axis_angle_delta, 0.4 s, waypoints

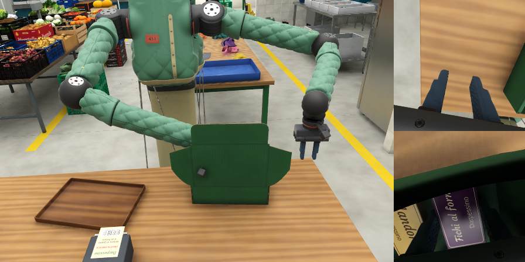R 709 186 19, 5 0 -100, -11 -99 0, 54. L 702 551 146, 0 0 -100, -10 -99 0, 32. Base. Camera 1619 162 778, -88 -1 -48, 2 100 -6

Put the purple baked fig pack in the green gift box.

right position: 0.1 0.0 0.2; rotation: -0.61 0.71 -0.36 0.1; gripper: 6.6
left position: 0.0 0.0 0.0
base: 0.0 0.0 0.0
